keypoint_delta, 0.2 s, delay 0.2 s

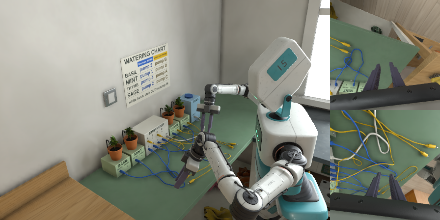R 186 845 1386, -19 88 -43, 92 1 -40, 29. L 8 820 939, -46 88 8, -19 -1 -98, 31. Base. Camera 955, -3 44 90, 100 6 0

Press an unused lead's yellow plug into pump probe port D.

R538520499557505473564504525 L500500500 B500500500
